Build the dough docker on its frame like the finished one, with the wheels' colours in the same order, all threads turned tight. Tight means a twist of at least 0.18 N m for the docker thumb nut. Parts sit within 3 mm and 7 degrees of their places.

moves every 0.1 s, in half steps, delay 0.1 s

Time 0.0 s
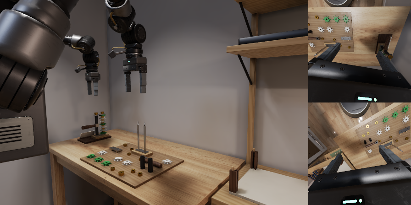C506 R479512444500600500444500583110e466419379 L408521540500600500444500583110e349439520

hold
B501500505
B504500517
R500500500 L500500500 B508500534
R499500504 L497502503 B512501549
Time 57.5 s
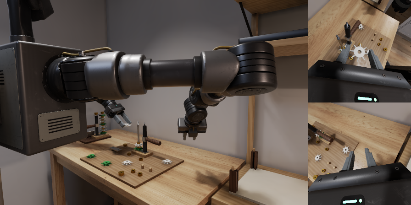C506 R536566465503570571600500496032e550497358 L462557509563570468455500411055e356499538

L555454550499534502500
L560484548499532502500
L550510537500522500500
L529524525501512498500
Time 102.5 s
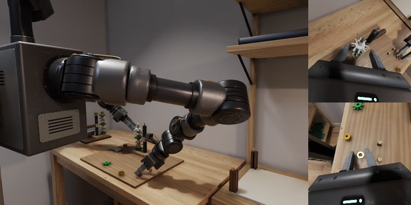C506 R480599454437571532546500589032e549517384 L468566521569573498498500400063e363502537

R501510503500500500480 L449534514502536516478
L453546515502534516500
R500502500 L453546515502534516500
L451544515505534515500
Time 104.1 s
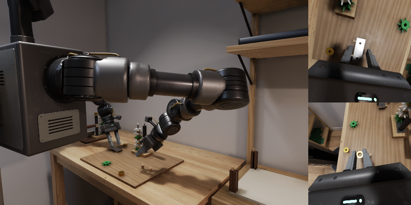C506 R479580465439571536551500586019e550508388 L441594530531590471433500426041e364502537

R495418582500510500500
R493424588500510500500
R491430591500510500500 L500500500
R490436595500510500500
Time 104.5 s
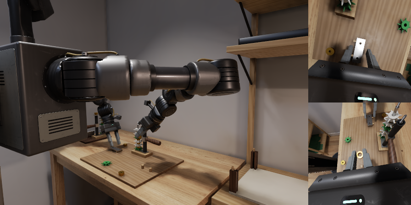C506 R478565482442571540557500582019e548500398 L441594530531591471433500426041e364502537

R488440599500510500500e470460574
R489444603500510500500
R490454604501510498500
R490468604503510499500
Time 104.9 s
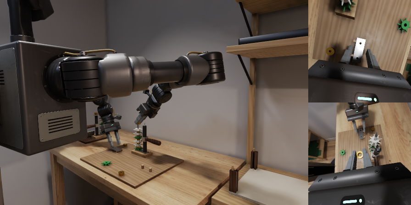C506 R476553502444571543562501578019e542492413 L441594530531590471433500426041e364502537

R489482601503510499500
R492504579502508501500
R494518552500506500500
R498520525
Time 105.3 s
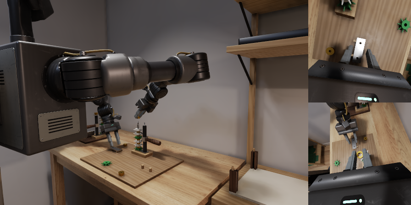C506 R474551520447571547566500575019e534491428 L441594530531590471433500426041e364502537

R501510509
R502504501
hold
hold
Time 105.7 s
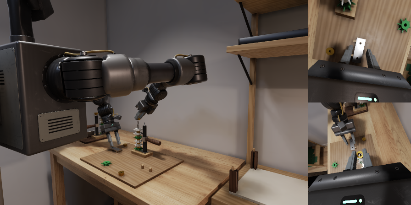C506 R474553522448571547567500574019e532493430 L441594530531590471433500426041e364502537

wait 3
R497502501
R497506503
R497516503
R498524499
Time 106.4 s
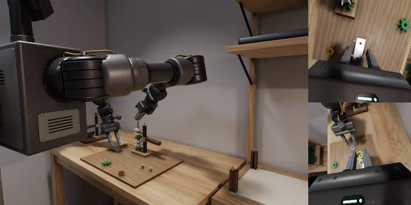C506 R474553522448571547567500574019e532493431 L441594530531590471433500426041e364502537

R499526497
R501520498
R500510500
hold
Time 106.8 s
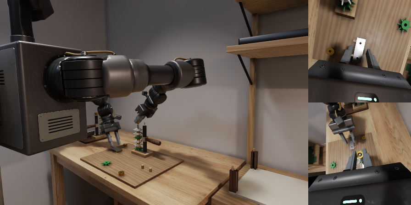C506 R474558522448571547567500574019e532496431 L441594530531590471433500426041e364502537

hold
R500500500
hold
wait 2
R500502500
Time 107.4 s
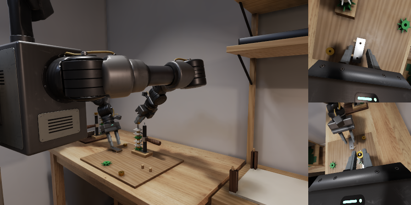C506 R474559522448571547567500574019e532496431 L441594530531590471433500426041e364502537

R500510500
R498522499
R498532499
R500534500500500500510
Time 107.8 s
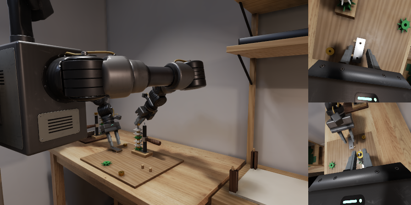C506 R473561522448571547567500574019e532497431 L441594530531590471433500426041e364502537

R500522500
hold
hold
R501500498
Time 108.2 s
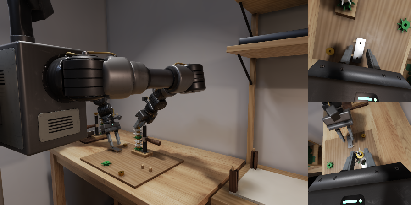C506 R473565522448571547567500574029e531500432 L441594530531590471433500426041e364502537

hold
hold
hold
R511486483
R519470464
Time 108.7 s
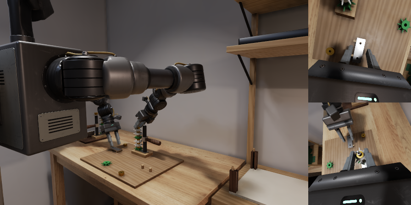C506 R474565522448571547567500574029e531500432 L441594530531590471433500426041e364502537

R502458441
R473462427500500500538e531474454
R442488429e517488474
R422520443500500500500
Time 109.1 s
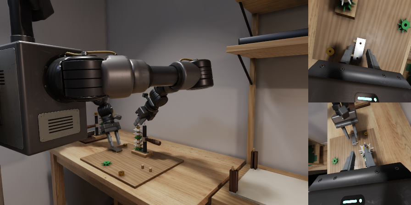C506 R474559512448571548567500574033e537496424 L441594530531590471433500426041e364502537

R418550452
R424568454
R431572451
R433574447
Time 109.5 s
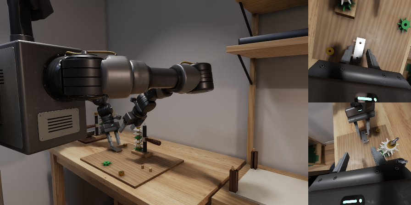C506 R458566502448571548568500574067e536502424 L440594530531590471433500426041e364502537

R435574446
R437576449e483568510
R442578451e480572507
R449576456e480572503
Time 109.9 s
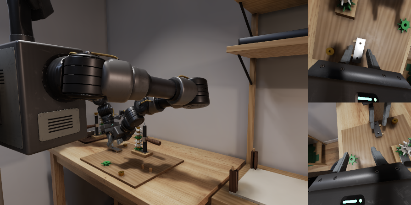C506 R445581491448571548567500574067e533515427 L441594530531590471433500426041e364502537

R463566468e482564497
R479552478e487548495
R491530490
hold
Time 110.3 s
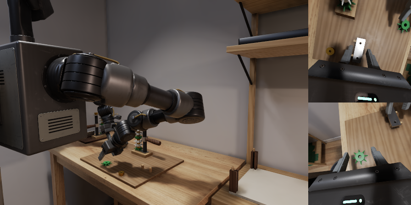C506 R437595485448571548567500574067e530527427 L441594530531590471433500426041e364502537

hold
R500500500
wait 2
R500510500
R500518500
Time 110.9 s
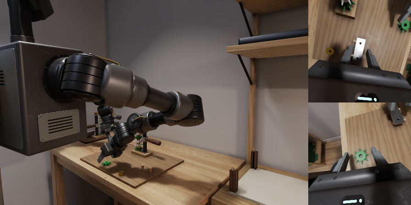C506 R437596484448571548567500574067e529529427 L441594530531590471433500426041e364502537

R500522500
R500516500
R501512498
R501508498
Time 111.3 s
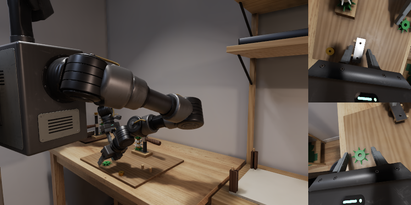C506 R437600484448571548567500574067e529531426 L441594530531590471433500426041e364502537

R500504500
hold
hold
R500500500500500500480
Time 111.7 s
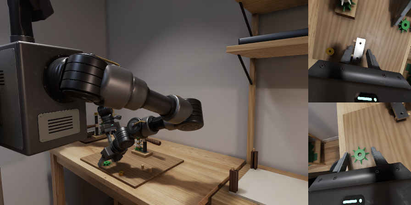C506 R437601484448571548567500574067e529532426 L441594530531590471433500426041e364502537

hold
hold
hold
R500496500
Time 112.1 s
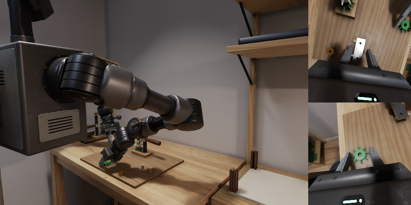C506 R437601484448571548567500574055e529532426 L441594530531590471433500426041e364502537

R505474504
R513448510
R526420521
R536406529e523414507
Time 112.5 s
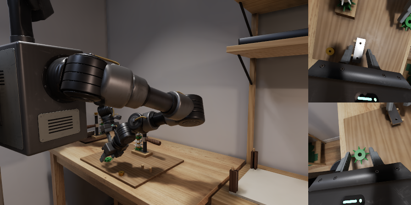C506 R439594486448571548567500574055e530529426 L441594530531590471433500426041e364502537

R543400537e522404505
R548400541e520404499
R551402544
R554408548
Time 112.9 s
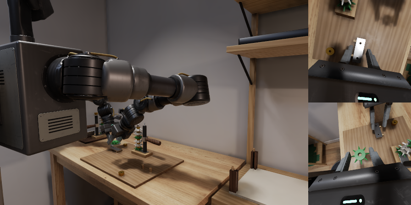C506 R448574493448571548567500574055e534511427 L441594530531590471433500426041e364502537

R556412553
R559416556
R563424562
R565432569
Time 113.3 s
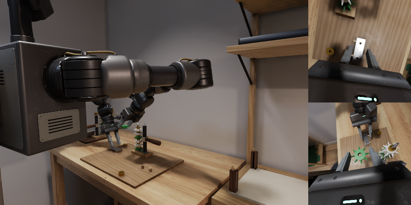C506 R459557503448571547567500574055e536497425 L441594530531590471433500426041e364502537

R564452577
R559474580e478476528
R544504563
R527524539
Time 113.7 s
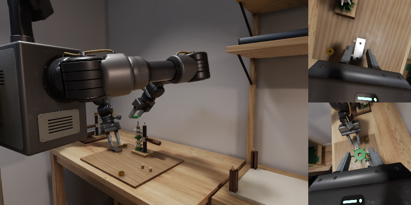C506 R472549518447571547567500574055e534490427 L441594530531590471433500426041e364502537

R510526517
R506514507
hold
hold
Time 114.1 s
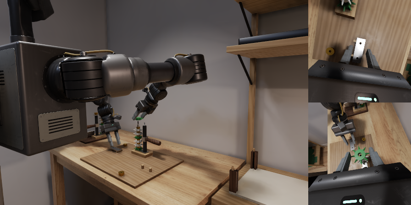C506 R474553522448571548567500574055e532492430 L441594530531590471433500426041e364502537

hold
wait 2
R498502499
R496508500
R496516500
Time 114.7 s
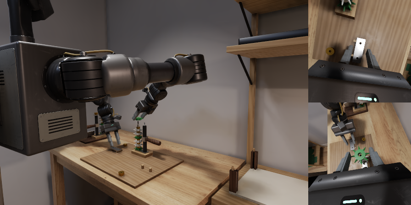C506 R474553522448571548567500574055e532492430 L441594530531590471433500426041e364502537

R497524501
R498528499
R500530500
R500530500
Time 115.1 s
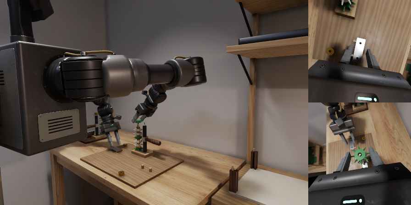C506 R473557522448571548567500574055e532495431 L441594530531590471433500426041e364502537

R500528500500500500510
R500518500500500500508
hold
hold
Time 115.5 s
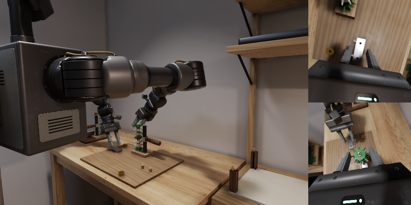C506 R474562522448571547567500574060e532498431 L441594530531590471433500426041e364502537

hold
hold
R517486485 L500510500
R539474468497502497500 L500520500
R567468447490504487500 L501524498502500501500
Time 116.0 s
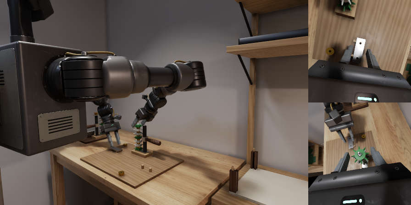C506 R474562521448571547567500574063e532498431 L441595530531590471433500426041e364502537

R576474429483504483473 L501516496
R559500412479504478500 L501512498
R530532400479502478500 L497508501500498500480
R496554397477502476500
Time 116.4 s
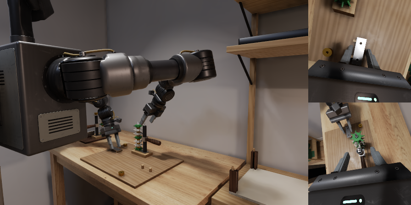C506 R487558508456580542569500572057e538489421 L441599529531591472433500426041e365505536

R476562400477504478500e497490501 L499502502
R459564404477504478500e487494521
R454564406479504478500e480500533
R450562411479504478500e470502548
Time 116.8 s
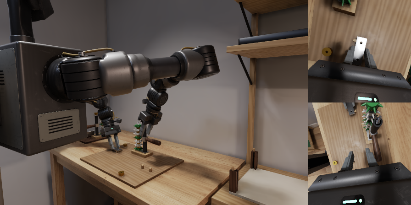C506 R483569488470591530571500570036e538487420 L441599530531591472433500426029e365505536

R444560413479504478500
R442560414477504478500
R442560414476504480500 L500496500
R444564419476502480500 L501478496
